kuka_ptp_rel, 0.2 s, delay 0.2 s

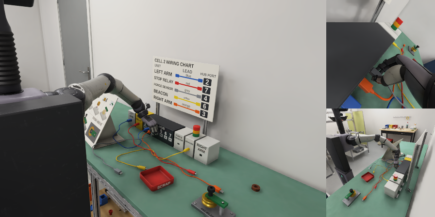R joints 104 50 -35 51 -17 -60 132, 223 -677 47, 0 -21 -98, -100 -7 1, 12, tips 12 26 105, 18 50 106, 3 50 106, -11 45 102. Torso joints 822. Base. Camera -633 87 585, 68 -66 -32, -69 -73 4

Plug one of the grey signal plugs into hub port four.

PTP_REL {A1 1.17, A2 -0.79, A3 -0.84, A4 1.99, A5 -0.12, A6 0.84, A7 0.53}
GRIP(0.1)
SET_middle({middle_x 0.9, middle_y -1.0, middle_z -1.0})
